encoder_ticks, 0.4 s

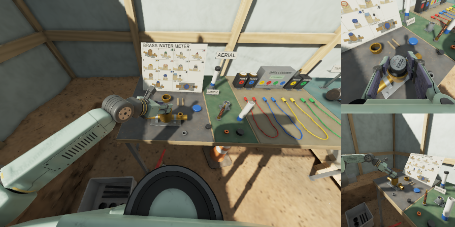R joints -108 94 80 143 77 38 4, 621 51 125, 64 -50 -58, -61 -79 0, 42. Torso joints 619. Camera 233 3 522, 65 3 -76, 4 -100 0
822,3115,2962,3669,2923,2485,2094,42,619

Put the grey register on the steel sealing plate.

822,3114,2971,3671,2932,2481,2094,38,619
